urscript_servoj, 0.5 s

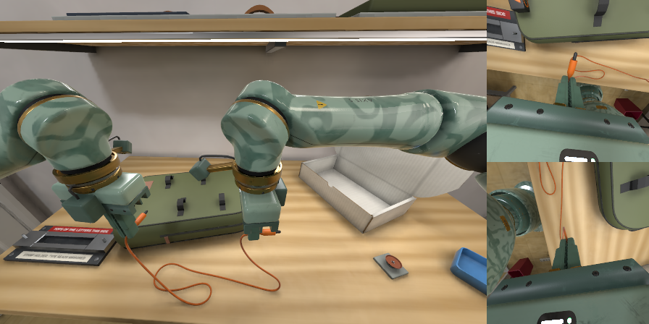R joints 124 18 -88 111 -106 110 -37, 410 -18 983, -1 0 -100, 100 10 -1, 2. L joints 104 53 -65 127 -130 141 15, 411 218 984, 0 0 -100, -11 -99 0, 2. Torso joints 201. Base. Head 0 32. Camera 220 1 1255, 85 0 -53, 0 -100 0
servoj([2.1594, 0.3074, -1.5348, 1.9358, -1.8455, 1.9219, -0.6519]) # right
rq_move(249) # right
servoj([1.8202, 0.9163, -1.1307, 2.2140, -2.2639, 2.4685, 0.2699]) # left
rq_move(249) # left
set_torso([0.201])
set_base([0.000, 0.000, 0.0000])
set_head([0.0005, 0.5578])

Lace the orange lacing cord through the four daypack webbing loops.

servoj([2.1589, 0.3134, -1.5339, 1.9410, -1.8455, 1.9210, -0.6519]) # right
rq_move(255) # right
servoj([1.8225, 0.9102, -1.1319, 2.2135, -2.2651, 2.4711, 0.2738]) # left
rq_move(255) # left
set_base([0.037, 0.110, 0.0238])
